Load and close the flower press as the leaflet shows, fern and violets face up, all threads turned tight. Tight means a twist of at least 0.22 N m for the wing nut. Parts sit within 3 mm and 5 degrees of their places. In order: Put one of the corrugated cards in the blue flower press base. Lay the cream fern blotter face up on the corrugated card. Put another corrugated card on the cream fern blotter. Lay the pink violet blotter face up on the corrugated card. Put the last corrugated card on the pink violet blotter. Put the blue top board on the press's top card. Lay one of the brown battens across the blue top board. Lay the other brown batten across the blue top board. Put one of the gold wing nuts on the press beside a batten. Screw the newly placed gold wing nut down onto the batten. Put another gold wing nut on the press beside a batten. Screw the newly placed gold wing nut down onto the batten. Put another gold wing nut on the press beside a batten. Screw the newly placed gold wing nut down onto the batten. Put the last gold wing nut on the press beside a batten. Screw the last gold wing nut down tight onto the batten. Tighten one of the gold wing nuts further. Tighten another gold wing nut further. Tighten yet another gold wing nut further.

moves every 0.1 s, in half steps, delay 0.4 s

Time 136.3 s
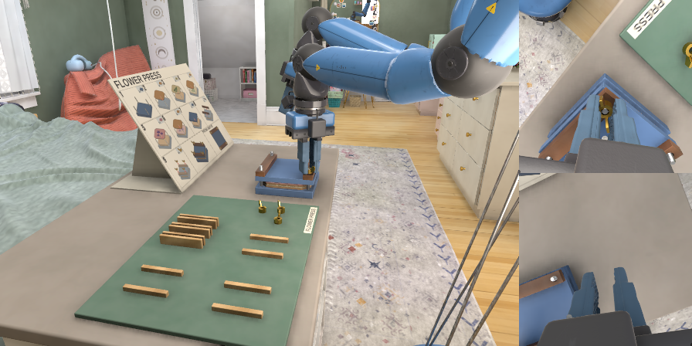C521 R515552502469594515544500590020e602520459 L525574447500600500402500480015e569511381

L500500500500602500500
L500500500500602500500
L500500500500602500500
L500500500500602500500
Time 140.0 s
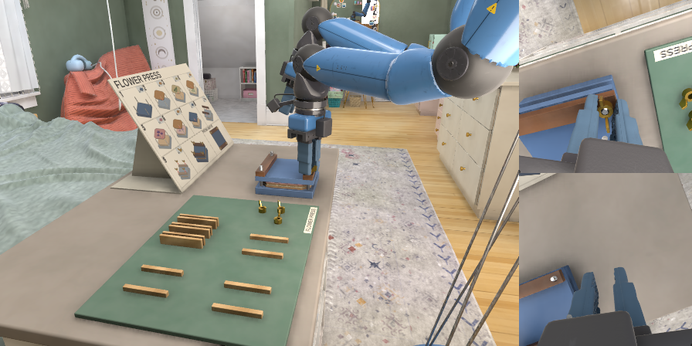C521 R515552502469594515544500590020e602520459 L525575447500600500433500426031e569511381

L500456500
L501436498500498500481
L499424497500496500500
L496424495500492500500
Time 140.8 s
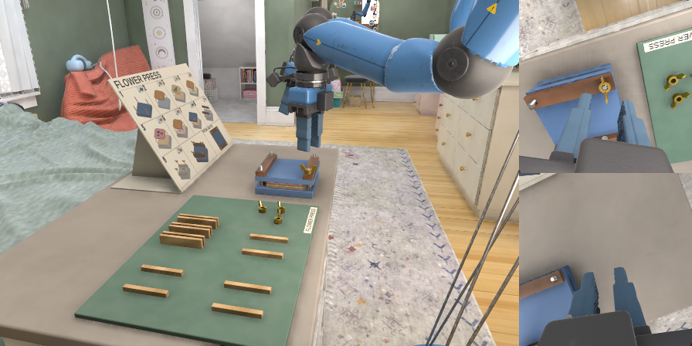C521 R515552502469594515544500590020e602520459 L524557447499600501436500423020e569511381

L470502475504462502500
L470504475504462502500
L473504474504462502500
L474502473504462502500
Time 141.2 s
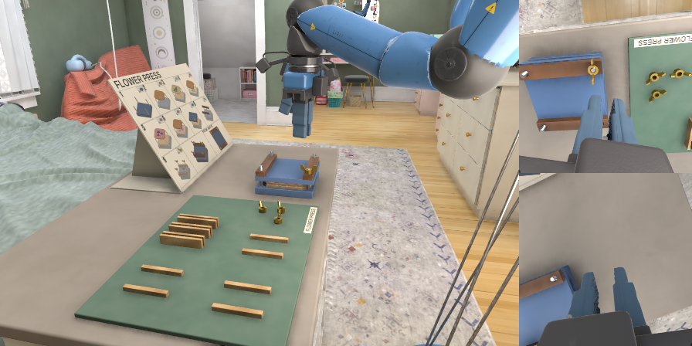C521 R515552502469594515544500590020e602520459 L518553442498600502456501410012e567511379

L472502472504464502500
L472504472504464502500
L472504472504462502500
R501502494500498500504 L474502473504462500500
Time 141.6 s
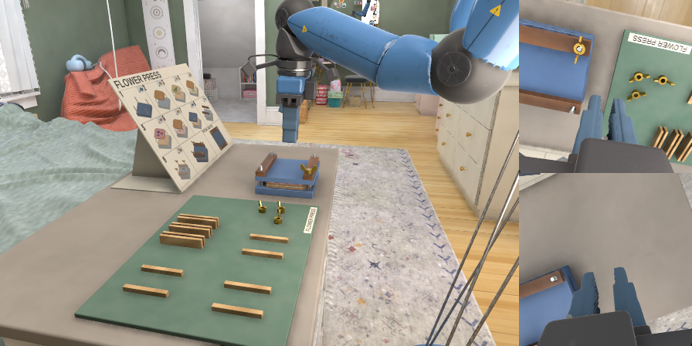C521 R515552502469594515544500590020e602520459 L512554437496600504484504401012e566512376

R506514472501488498500 L475502471504462500500
R509526444502478496500 L476502469504464502500
R504530420504472497500 L476502469504464502500
R495528407504468497500 L477502470504462500500
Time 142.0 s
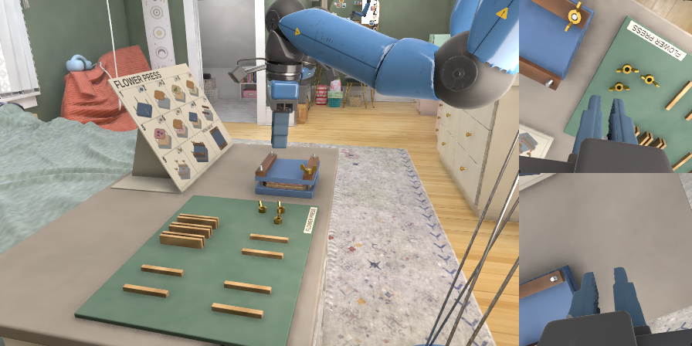C521 R515552502469594515544500590020e602520459 L506555430494600506513507401012e565513372

R491528402502468496500 L477502470504462500500
R488530403502468496500 L476502469504464500500
R488530403501466494500 L478502468504464500500
R490530404499466493500 L479502466504462502500
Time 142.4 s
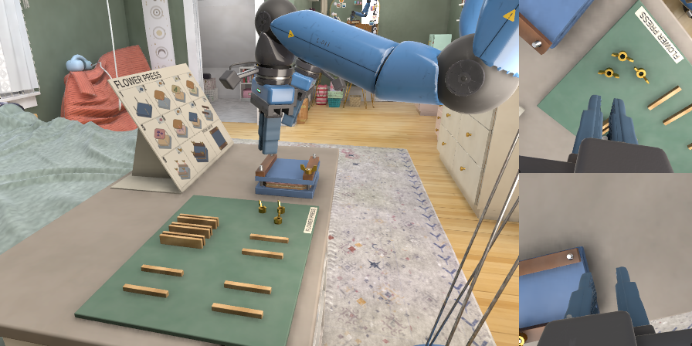C521 R516558486468594511525497597024e608521454 L500555424492599507541510409012e565514369

R488528408500468491500 L479502466504462502500
R489526410501470489500 L478500468506464501500
R489524413500470487500 L481500467506464501500
R490526416500470482500 L482502466504462500500
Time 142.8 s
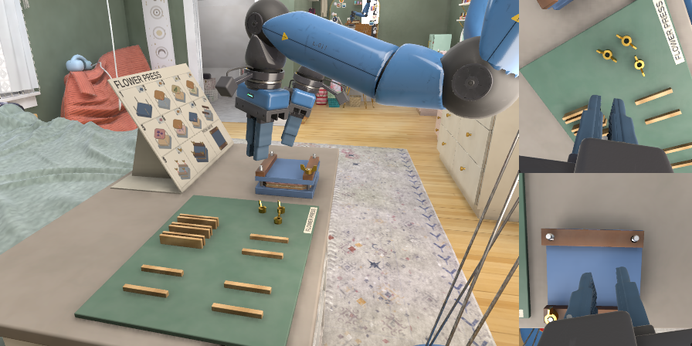C521 R513565464471595504499495600024e609521451 L495556417489599508565513425012e565515366

R489524417502472479500 L482502466504462500500
R490522420502474479500 L481502467506464501500
R492518426501476480500 L482502466506464501500
R493514435500478482500 L485500465506462501500
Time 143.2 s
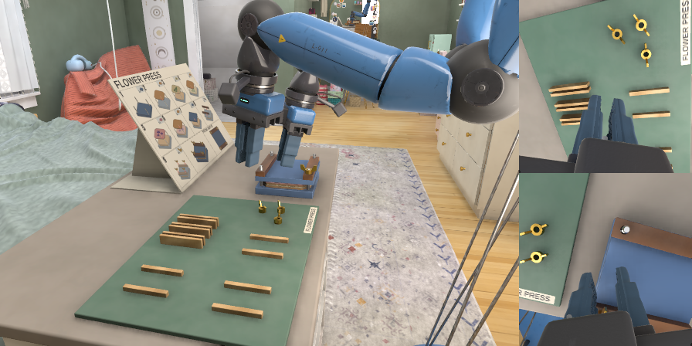C521 R511571444481598500476495597024e601520448 L491556409486599509584516448012e565516363

R497510455500484487500 L485500465506462501500
R498506474499486493500 L485500465506464501500
R499504488499470497500 L486500466506464501500
R499502497500446500500 L486500466506462501500
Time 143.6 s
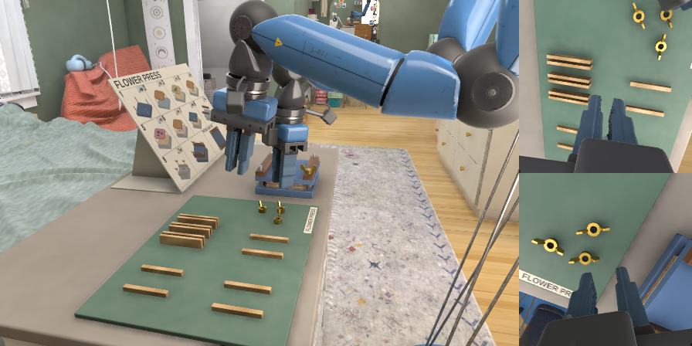C521 R508576428497600500457499590024e589516443 L487556401483598509595519475012e566516360

R500502500500424500500 L487500464506462501500
R500502500500410500500 L487500464506464501500
R500502500500404500500 L489500465509464500500
R500504500500404500500 L488502462509464500500
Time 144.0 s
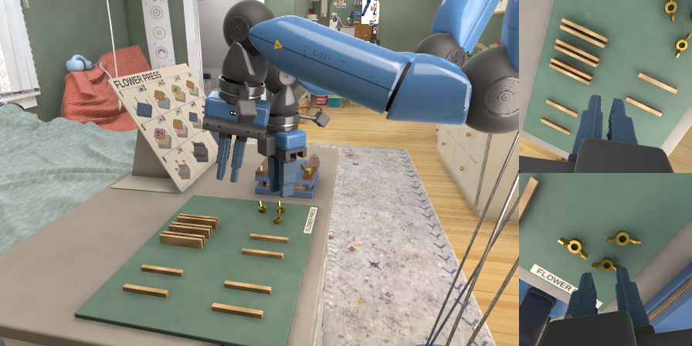C521 R508577424500600500436500577024e586515442 L483557394480598509598520504012e566517357

R500502500500416500500 L490502463506464501500
R500502500500432500500 L490498463506464501500
R502500501500450500500 L490498463508464502500
R502500501500466500500 L493500462508462502500
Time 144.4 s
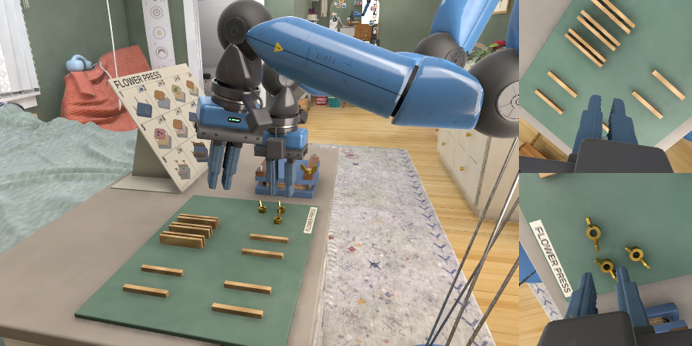C521 R508578424500600500401500516024e586515442 L481557385477597509593519533012e567518354

R500500500500484500500 L495500463508462502500
L495500463508464502500
R500500500499500502500 L493500462508464502500
L493500462508464502500
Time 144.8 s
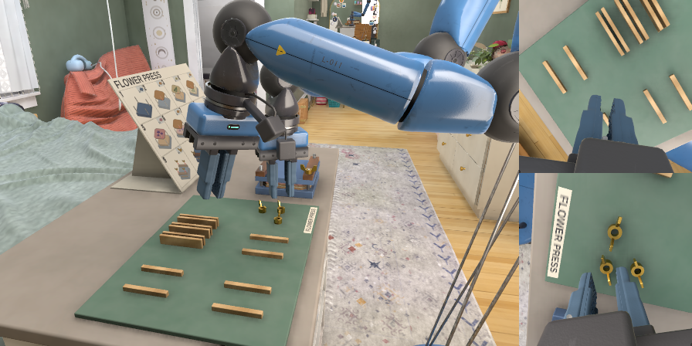C521 R508578425501600500403501475024e586515442 L478557377474596507579517559012e569518352

R500500500500500500500 L495498461508464502500
R500498500 L497498462511464501500
L497500462511464501500
L497500462508464502500
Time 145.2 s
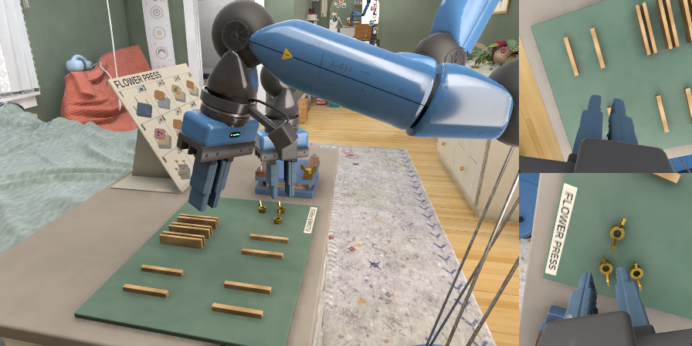C521 R508578424500600500404500473024e586515442 L477557369471595506559513580012e570519350

L497498462508464502500
L499500463510464503500
L500510466510466503500
L500524470508472502500
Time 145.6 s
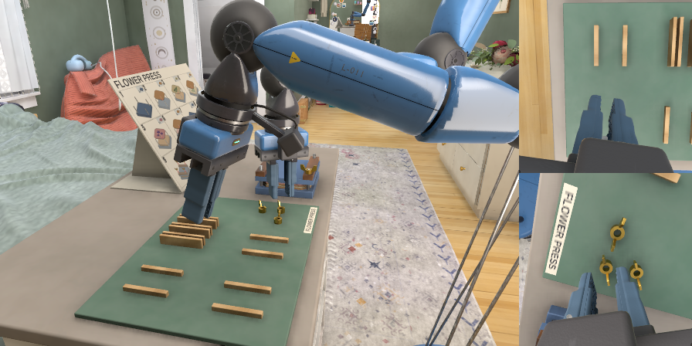C521 R508578424500600500404500473024e586515442 L476557360468595504534507594012e572519348

L501546480504482502500
L500562491502490501500
L500556496
L501538498
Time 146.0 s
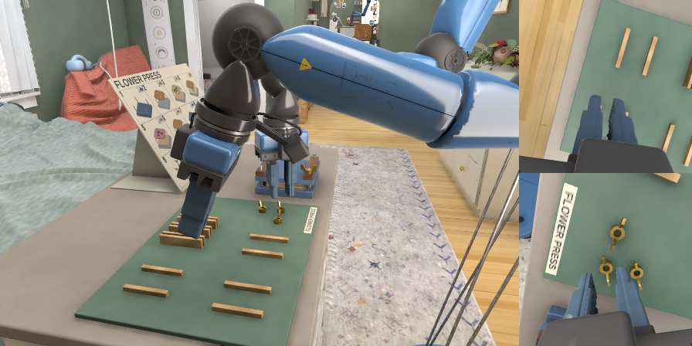C521 R508578425500600500404500473024e586515442 L476560353466594503510500600012e574520346

L500518500
hold
hold
R500504500
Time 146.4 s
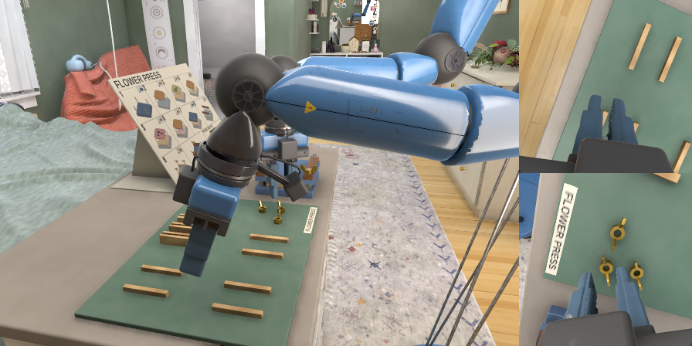C521 R508578425500600500404500473024e586515442 L476571351465594502505500600012e576520346

R500510500
R500516500500502500500
R500522500500504500500
R500524500
R502524501
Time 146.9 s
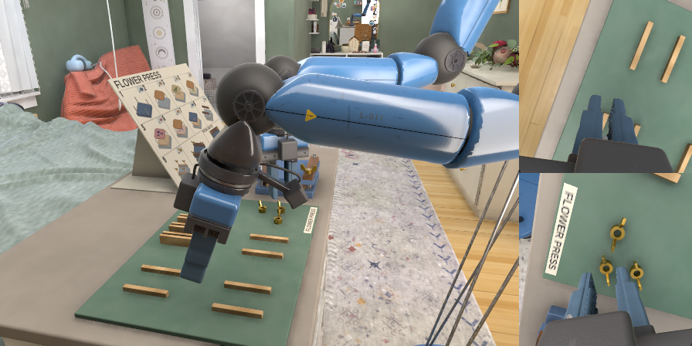C521 R508579424500600500404500473024e586515442 L476572351465594502505500600012e576520346

R500520500
R500518500502502501484
R500512500
R500506500500500500500
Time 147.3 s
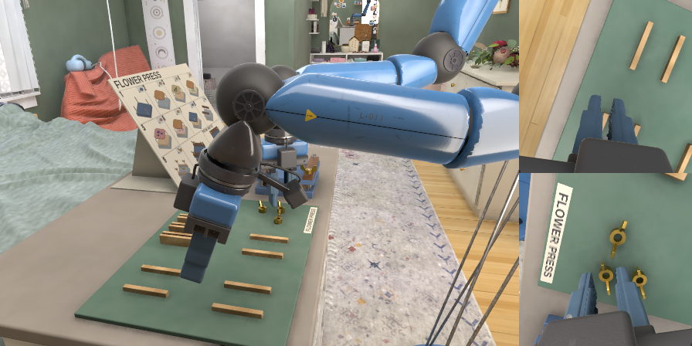C521 R508584424500600500403500475024e585514441 L476572351465594502505500600012e576520346

R500502500
hold
hold
hold
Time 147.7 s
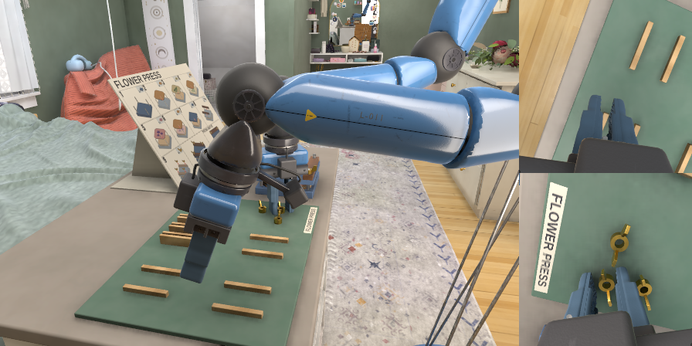C521 R508587425500600501403500476016e585514441 L476572351465594502505500600012e576520346

hold
R502492501
R502482501
R499468506500498504500
R497458514500498509500
R493454530498496517500
R491456547499494524500
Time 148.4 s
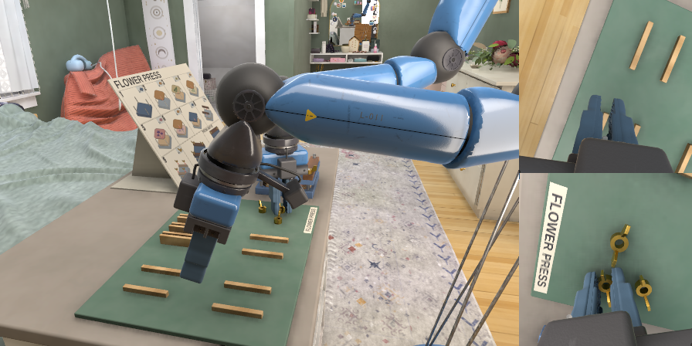C521 R508586425500600500403500476015e585514441 L476572351465594502505500600012e576520346

R489460564499494527500
R488464578500492525500
R491470590504492518500
R492476597509492509500
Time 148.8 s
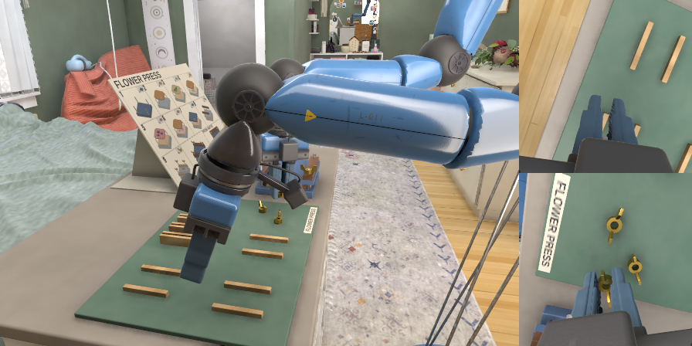C521 R507577430490600499404490473015e593518445 L476572351465594502505500600012e576520346

R492478600509490500500
R494478601508490493500
R498482594506492485500
R501488584502492479500
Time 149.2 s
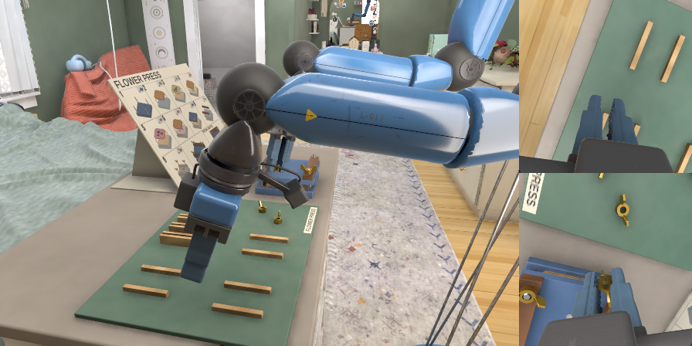C521 R505570448475597500409476467015e600520449 L476572351465594502505500600012e576520346

R504494570500494475500
R505500555499496472500
R504508536498496478500
R501514519498498487500
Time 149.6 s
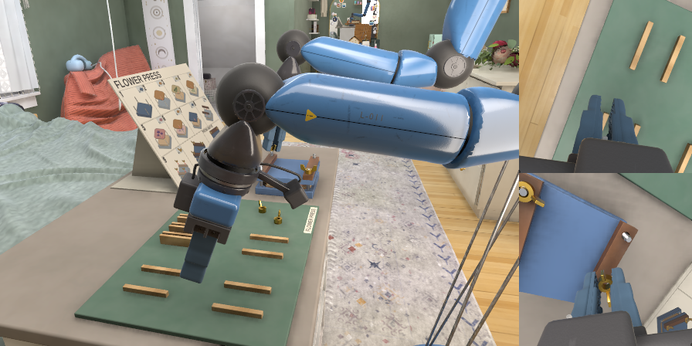C521 R504566469482598502410484460015e592517455 L476572351465594502505500600012e576520346

R501514507
R501510503
hold
hold
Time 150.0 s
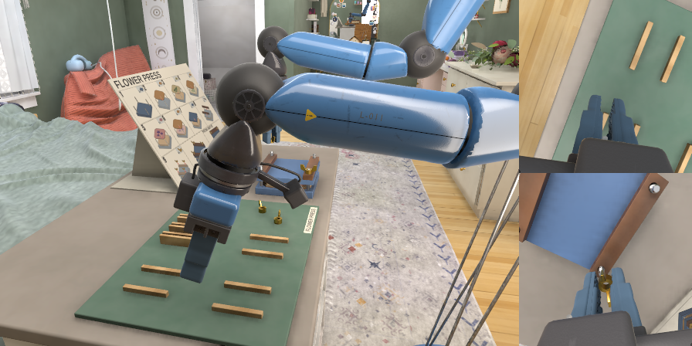C521 R505567480499600500410499456015e582513460 L476572351465594502505500600012e576520346

hold
hold
R501500498
R499500497
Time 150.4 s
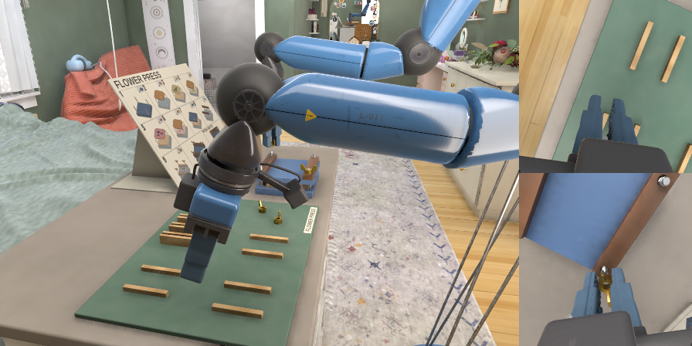C521 R505569481500600500410500456015e582513460 L476572351465594502505500600012e576520346

hold
hold
hold
R502500501
R502504501
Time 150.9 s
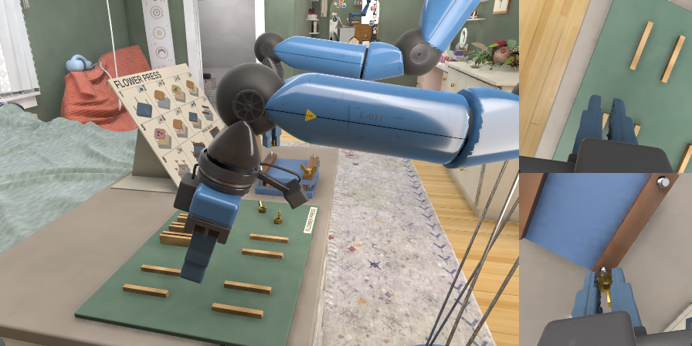C521 R505569480500600500410500456015e582513460 L476572351465594502505500600012e576520346

R501508503
R501510503
R501512503
R502514501
R502512501
R502510501
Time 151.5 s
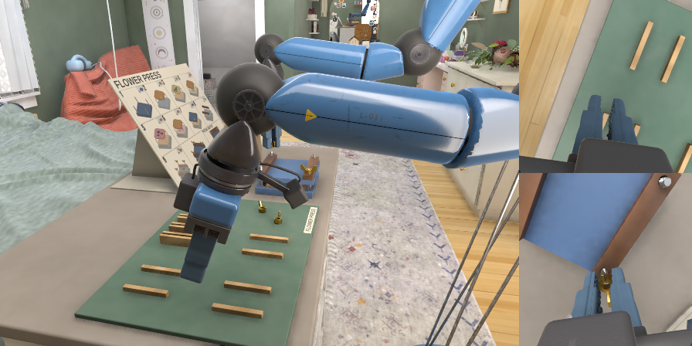C521 R505570481500600500410500457015e582513460 L476572351465594502505500600012e576520346

R500506500
R500504500
R500502500501500498500
hold
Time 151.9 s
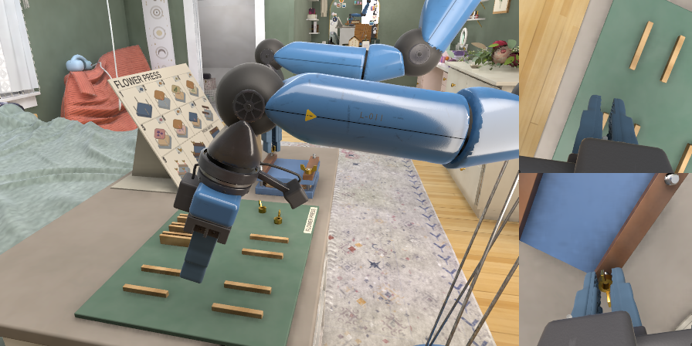C521 R505573481500600500410500456015e582513460 L476572351465594502505500600012e576520346

hold
R500502500500530500506
R500502500500560500500
R500500500500582500500
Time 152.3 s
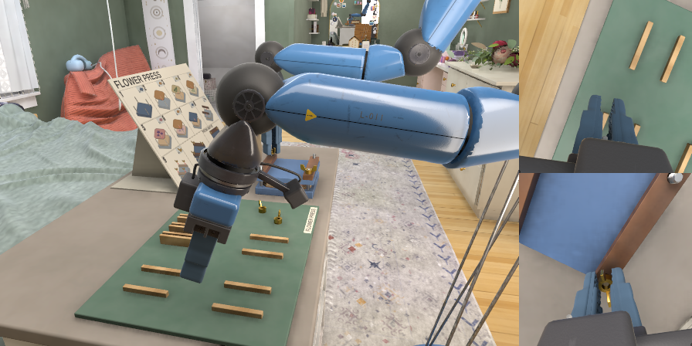C521 R505574481500600500410500457015e582513460 L476572351465594502505500600012e576520346

R502500501502598501500
R502500501500606500500
R503500499500606500500
R503500499500606500500
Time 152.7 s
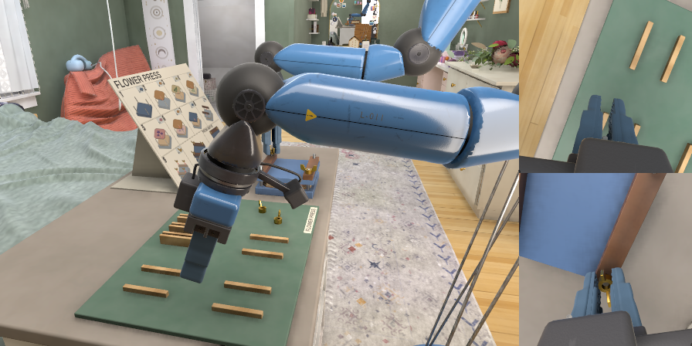C521 R505574481500600500401500485015e582513460 L476572351465594502505500600012e576520346

R501500498500606500500
R500500500500604500500
R501500498500604500500
R501500498500606500500
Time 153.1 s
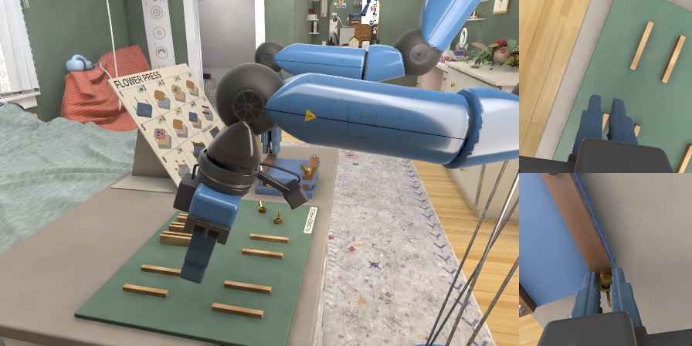C521 R505574481500600501421500561015e582513460 L476572351465594502505500600012e576520346

R501500498500606500500
R501500498500606500500
R501500498500606500500
R501500498499606502500
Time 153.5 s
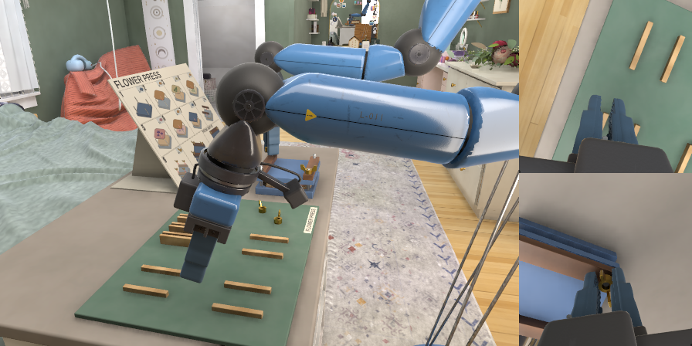C521 R505574481500600501490499599015e582513460 L476572351465594502505500600012e576520346

R500500500499604502500
R500500500500606500500
R500500500500606500500
R500500500502606501500
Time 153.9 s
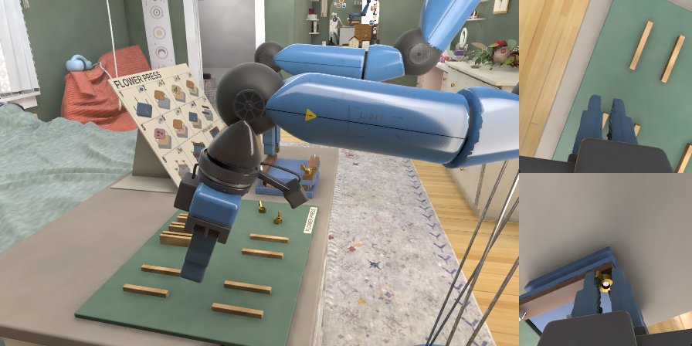C521 R505574481501600501566499575015e582513460 L476572351465594502505500600012e576520346

R500498500502606501500
R500498500500606500500
R500498500500604500500
R500498500502604501500
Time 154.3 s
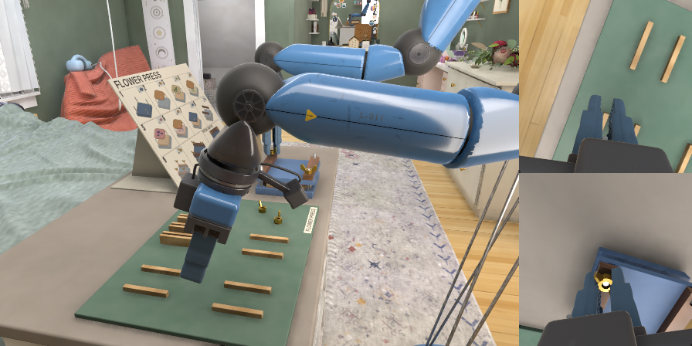C521 R505574481500600500600500504015e582513460 L476572351465594502505500600012e576520346

R500498500502602501500
R500498500500590500500
R501498498500576500500
R501498498502556501500
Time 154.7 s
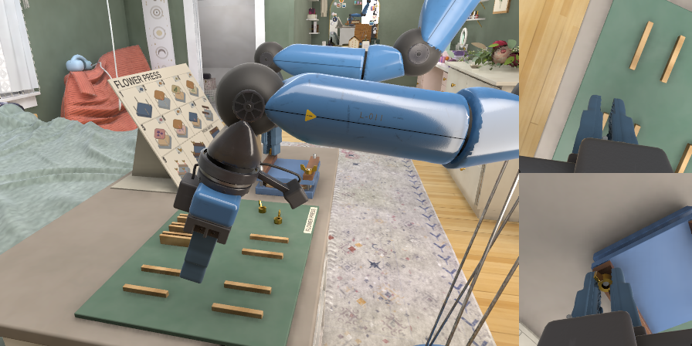C521 R505574481501600500572500430015e582513460 L476572351465594502505500600012e576520346

R500498500500536500531
R500498500500518500500
hold
hold
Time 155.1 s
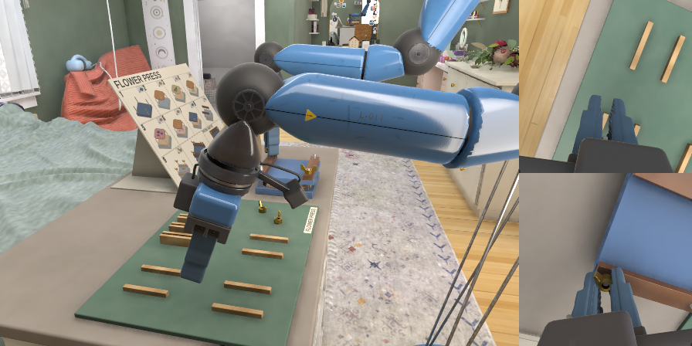C521 R505574481501600500516500401015e582513460 L476572351465594502505500600012e576520346

hold
hold
R500500500500496500500
R501500498500472500500
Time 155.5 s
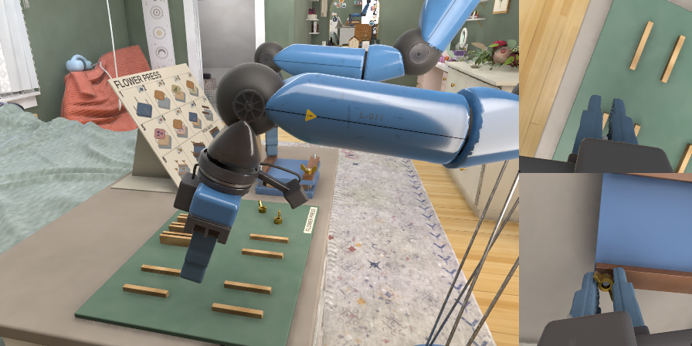C521 R505574481500600501504500400033e582513460 L476572351465594502505500600012e576520346

R501500498500442500500
R500500500500416500500
R500500500500400500500
R502500501498394499500
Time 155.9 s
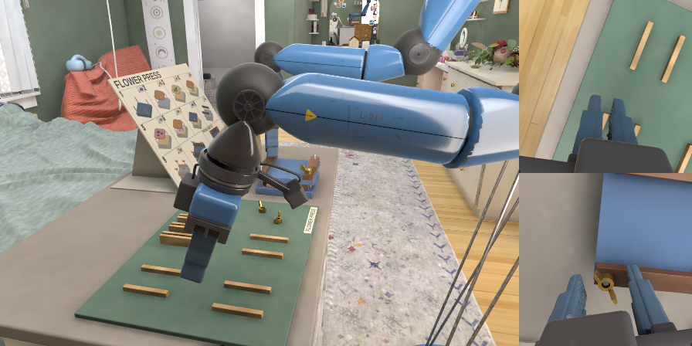C521 R505574481500600501508500400046e582513460 L476572351465594502505500600012e576520346

R502498501498392499500
R500498500500392500500
R500500500500392500500
R500500500500392500500
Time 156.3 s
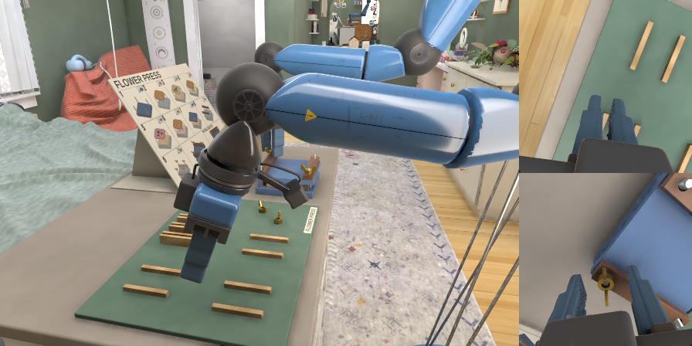C521 R505574481500600501568500427046e582513460 L476572351465594502505500600012e576520346

R500500500500392500500
R500500500500392500500
R500500500499392497500
R501498498499392497500
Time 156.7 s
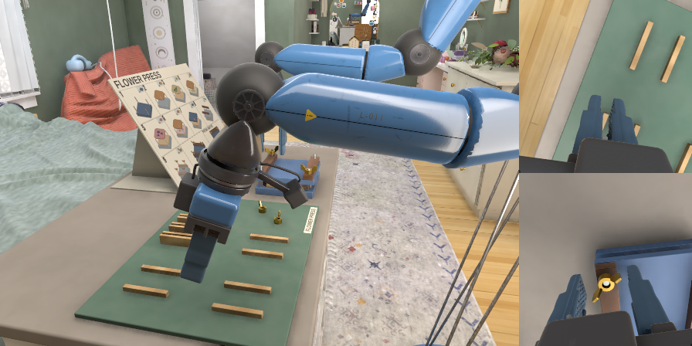C521 R505574481500600500600500502046e582513460 L476572351465594502505500600012e576520346

R500498500500392500500
R500500500500392500500
R502500501500392500500
R500498500500392500500
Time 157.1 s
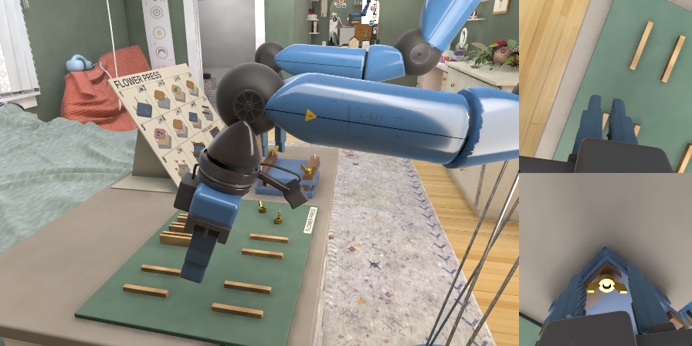C521 R505574481501600500566499575046e582513460 L476572351465594502505500600012e576520346

R500498500500392500500
R500500500500392500500
R500500500500392500500
R501500498500392500500
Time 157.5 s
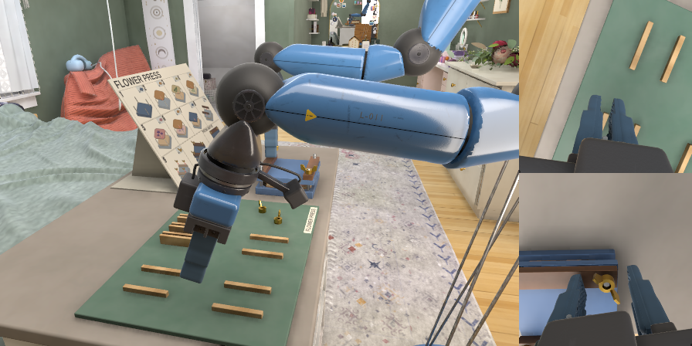C521 R505574481500600500489500599046e582513460 L476572351465594502505500600012e576520346

R501500498501392498500
R502500501501392498500
R500498500498392499500
R500498500498392499500
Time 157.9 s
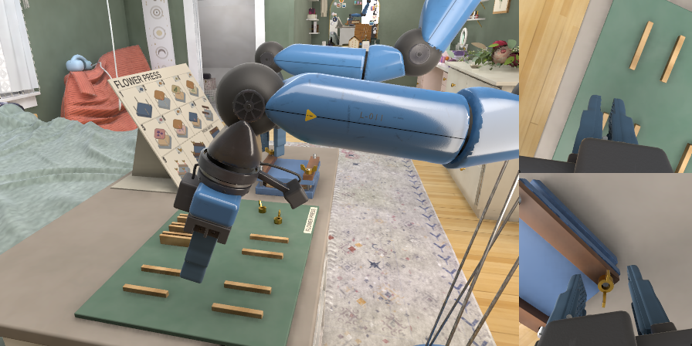C521 R505574481500600500419500558046e582513460 L476572351465594502505500600012e576520346

R500500500500396500500
R500500500500408500500
R500500500500424500500
R500498500500444500500
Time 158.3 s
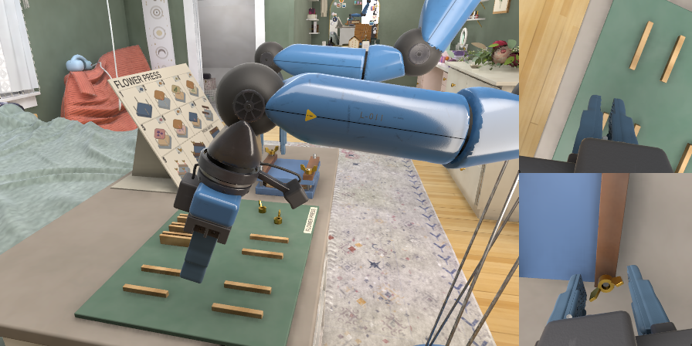C521 R505574481501600500402501479046e582513460 L476572351465594502505500600012e576520346

R502498501500462500500
R500500500500480500500
R500500500
hold
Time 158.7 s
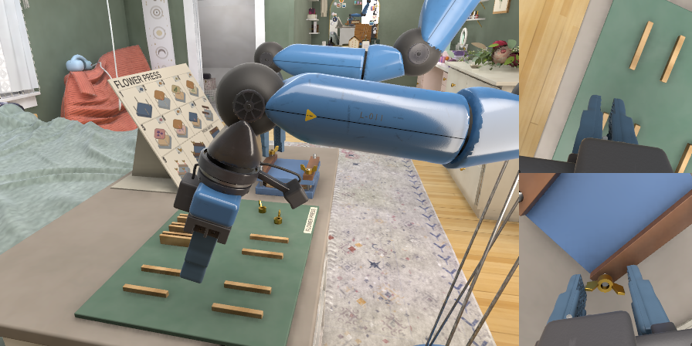C521 R505574481501600500435501424046e582513460 L476572351465594502505500600012e576520346

R500500500500502500465
hold
hold
hold
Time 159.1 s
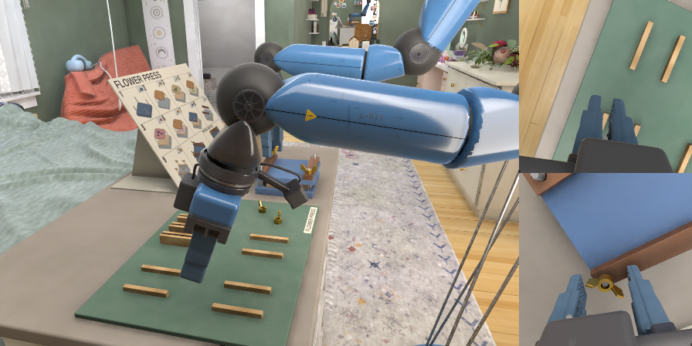C521 R505574481501600501446501416046e582513460 L476572351465594502505500600012e576520346

hold
hold
hold
hold
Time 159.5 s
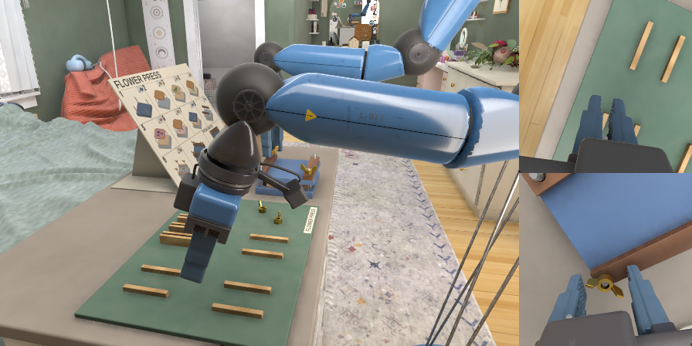C521 R505574481501600501445501416035e582513460 L476572351465594502505500600012e576520346

hold
hold
R503500499499528502500
R503500499499560502500
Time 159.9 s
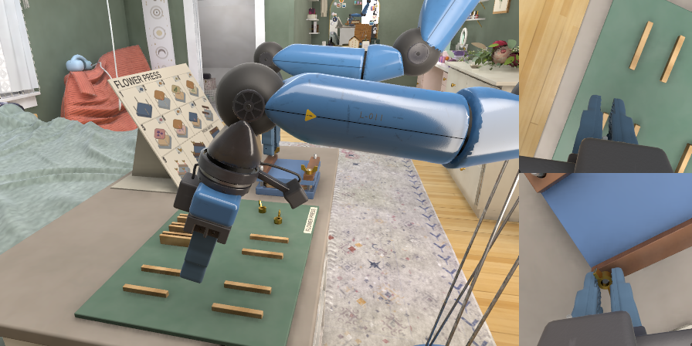C521 R505574481501600501445501416015e582512460 L476572351465594502505500600012e576520346

R501500498500584500500
R501500498500602500500
R501500498500608500500
R499500497500608500500
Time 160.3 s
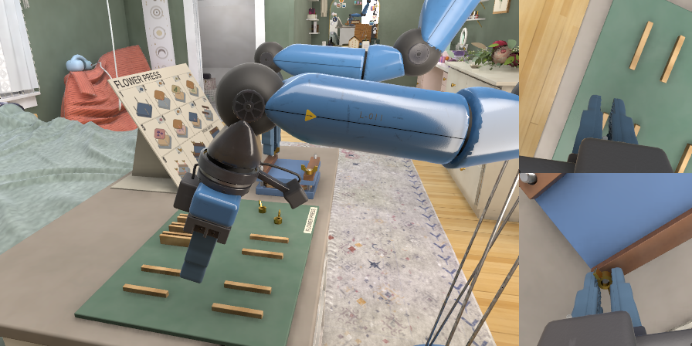C521 R505574481500600500428500430015e582513460 L476572351465594502505500600012e576520346

R499500497500610500500
R498500499502610501500
R498500499501608503500
R497500501501608503500
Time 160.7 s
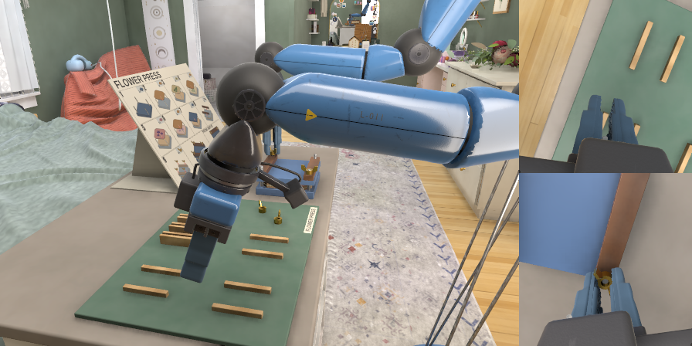C521 R505574481501600500400501503015e582513460 L476572351465594502505500600012e576520346

R497500501500608500500
R497500501500608500500
R499500502502608501500
R498500504502608501500
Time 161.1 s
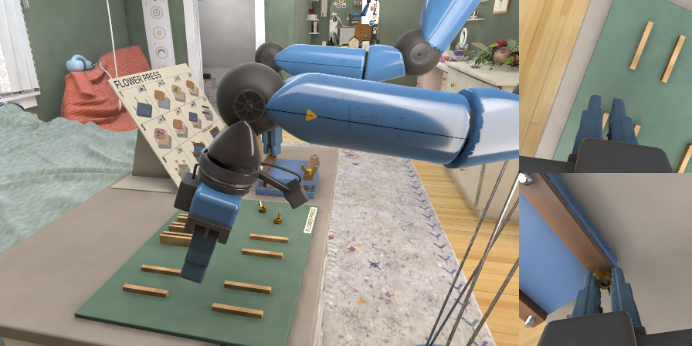C521 R505574481500600500435500576015e582513460 L476572351465594502505500600012e576520346

R498500504502608501500
R499500502502608501500
R499500502502608501500
R501500503502608501500
